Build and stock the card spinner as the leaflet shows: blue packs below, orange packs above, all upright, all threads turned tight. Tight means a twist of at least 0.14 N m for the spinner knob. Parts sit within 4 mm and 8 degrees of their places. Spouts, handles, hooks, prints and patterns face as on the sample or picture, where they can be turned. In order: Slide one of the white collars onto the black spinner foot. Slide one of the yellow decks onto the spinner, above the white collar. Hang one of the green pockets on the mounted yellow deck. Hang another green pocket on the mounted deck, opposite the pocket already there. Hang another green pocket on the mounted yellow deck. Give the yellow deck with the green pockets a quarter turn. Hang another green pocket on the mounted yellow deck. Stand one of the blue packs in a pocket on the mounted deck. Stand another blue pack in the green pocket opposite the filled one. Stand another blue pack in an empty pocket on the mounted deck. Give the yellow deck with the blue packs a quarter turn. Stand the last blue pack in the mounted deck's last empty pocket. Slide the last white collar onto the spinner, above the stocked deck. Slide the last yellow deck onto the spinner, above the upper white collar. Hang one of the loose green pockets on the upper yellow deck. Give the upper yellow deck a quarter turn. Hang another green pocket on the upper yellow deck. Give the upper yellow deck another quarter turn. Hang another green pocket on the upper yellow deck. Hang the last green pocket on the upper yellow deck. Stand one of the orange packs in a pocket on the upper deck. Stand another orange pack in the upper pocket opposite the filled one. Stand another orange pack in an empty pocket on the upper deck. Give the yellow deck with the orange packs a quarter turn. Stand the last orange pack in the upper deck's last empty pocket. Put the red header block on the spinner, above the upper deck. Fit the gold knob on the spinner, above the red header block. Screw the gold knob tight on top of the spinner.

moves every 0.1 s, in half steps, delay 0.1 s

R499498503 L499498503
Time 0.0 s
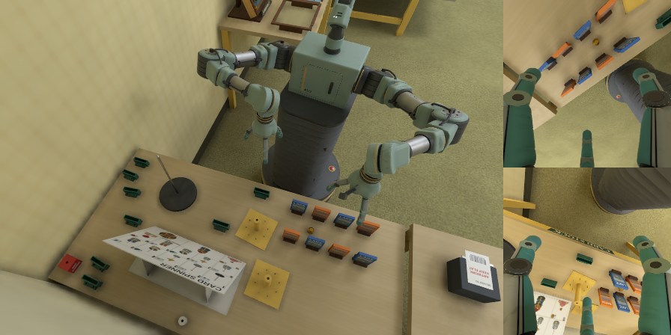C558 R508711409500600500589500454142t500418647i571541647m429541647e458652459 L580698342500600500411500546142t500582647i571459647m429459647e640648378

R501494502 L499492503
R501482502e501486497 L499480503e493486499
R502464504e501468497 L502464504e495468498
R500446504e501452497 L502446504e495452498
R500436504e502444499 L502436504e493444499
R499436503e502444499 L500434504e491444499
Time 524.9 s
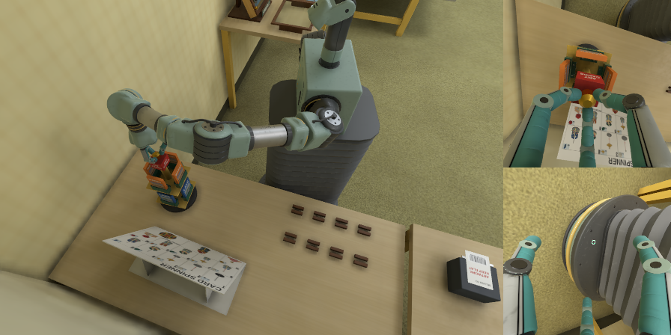C558 R591852513509587452452461421142t500418647i571541647m429541647e586731537 L411687381502600500590498544024t500520646i517491645m482491646e472628348

Lt500502500i502499500m498499500
Lt500503500i503498500m498499500
L504498498m498499500
hold
Lt500501500m498499500
L502498498500492502500t500502500i502499501m499498500
L502498500500454502500i502498501
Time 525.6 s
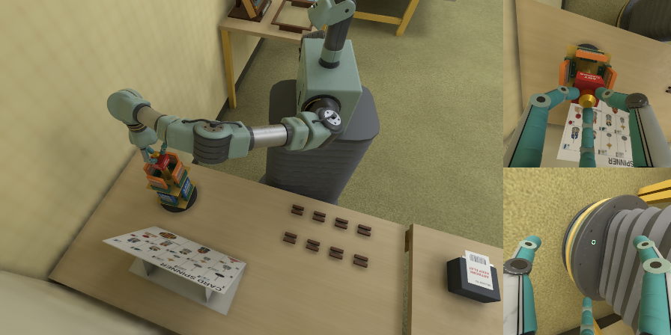C558 R591852513509587452452461421142t500418647i571541647m429541647e586731537 L411687381502600500590498544030t500523646i520489646m479489646e472628348

L502498500500412502500m499499500e498514494
L504498500500382500500t500501500
L504498498500372502500
L502496498500370502500
L502498498500370502500
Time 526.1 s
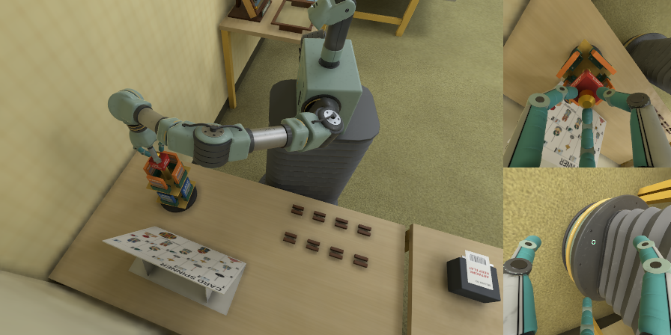C558 R591852513509587452452461421142t500418647i571541647m429541647e586731537 L411687381501600501545499589034t500525646i521488646m478488646e472630346

L504498498500370500500
L504498498498370500500
L502496500498372500500
L502496500500372500500
L502498500500372500500i501500500
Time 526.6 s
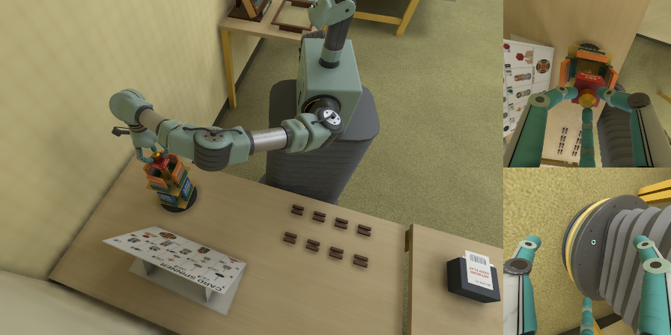C558 R591852513509587452452461421142t500418647i571541647m429541647e586731537 L411687381500600500447500585034t500525646i522487646m478488647e472632345

L504498498500370500500
L502498500500370500500
L502496500500370500500e494522502
L502498500500370500500
L504498498500370500500
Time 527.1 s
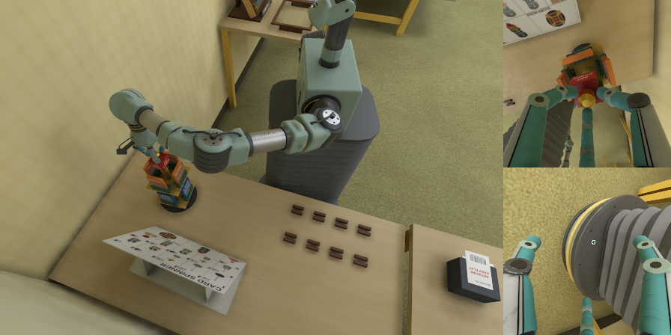C558 R591852513509587452452461421142t500418647i571541647m429541647e586731537 L411687381500600500401500489035t500525646i522487646m478488647e471636345

L502498498500370502500
L502498498500372500500
L502498500502372500500
L502498500502370500500
L504498498500370500500
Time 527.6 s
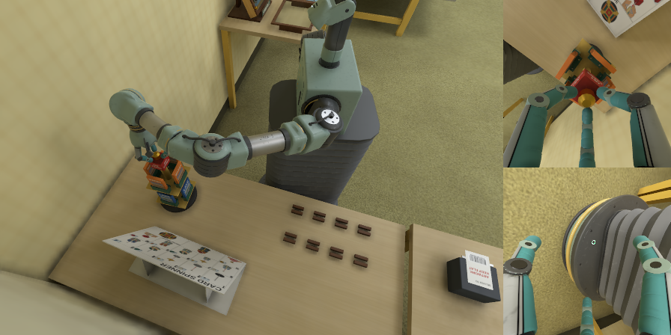C558 R591852513509587452452461421142t500418647i571541647m429541647e586731537 L411687381500600500448500414035t500525646i522487646m478488647e471638345

L504498498500370500500
L502496498500372500500
L502498500500378500500
L502498500500416500500
hold
